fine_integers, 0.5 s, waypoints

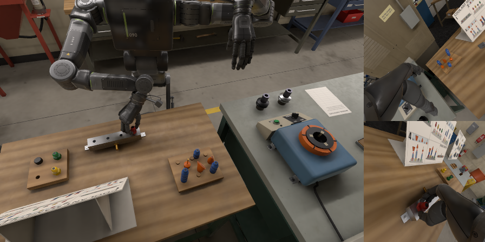R 424 -44 901, 0 0 -100, 70 -72 0, 19, tips 14 30 124, 24 65 125, 6 64 125, -10 43 56, -22 42 51. L 335 351 1223, 0 0 -100, -100 0 0, 96, tips 15 12 123, 21 -106 124, 4 -106 125, -13 -107 122, -28 -104 102. Base. Camera 967 98 1640, -62 9 -78, 7 100 6
42367,-4410,90126,-29071,-11782,-23,1928,1409,3008,12366,2412,6492,12520,626,6379,12457,-981,4257,5597,-2197,4166,5099,33508,35119,122298,-22204,22221,23,9600,1505,1200,12308,2108,-10564,12424,399,-10619,12530,-1253,-10690,12154,-2813,-10437,10222,0,0,0

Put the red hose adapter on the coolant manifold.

42557,-4170,90137,-30855,6102,8,433,1722,5096,11648,2195,5195,12117,594,5413,12061,-989,4276,5571,-2164,4167,5099,33513,35138,122286,-22205,22226,30,9600,1505,1200,12308,2108,-10564,12424,399,-10619,12530,-1253,-10690,12154,-2813,-10437,10222,2,11,3
